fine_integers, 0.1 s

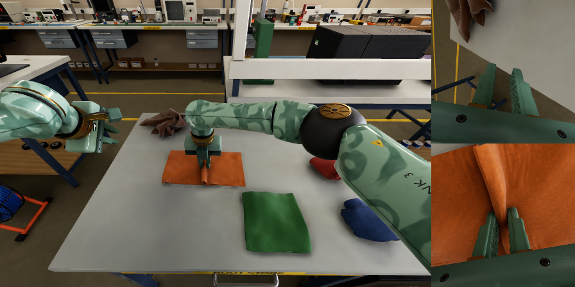R 571 39 814, 0 0 -100, -3 -100 0, 14. L 554 292 962, 62 0 -78, -78 0 -62, 20. Base. Head 0 43. Camera 197 0 1267, 73 0 -68, 0 -100 0
57120,3877,81405,-31401,501,25,1353,55357,29206,96240,-18306,18353,-6343,1989,0,0,0,-4,7519

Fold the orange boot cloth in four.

57122,3788,81144,-31402,505,52,866,55374,29190,96241,-18307,18381,-6347,1989,-1,7,-1,-4,7526
